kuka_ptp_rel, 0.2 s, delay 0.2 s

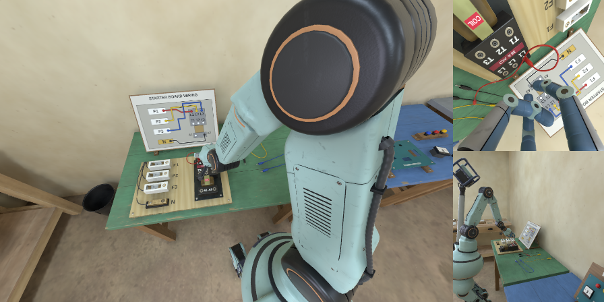R joints -19 15 139 17 -25 -18, 452 141 159, 67 14 -72, 68 26 68, 26, tips 0 28 103, 14 9 147, -15 8 147. Torso joints 277. Base. Head -20 53. Camera 42 185 718, 56 -20 -80, -34 -94 0

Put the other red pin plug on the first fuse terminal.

PTP_REL {A1 3.42, A2 0.78, A3 -2.78, A4 -9.49, A5 6.03, A6 -0.32}
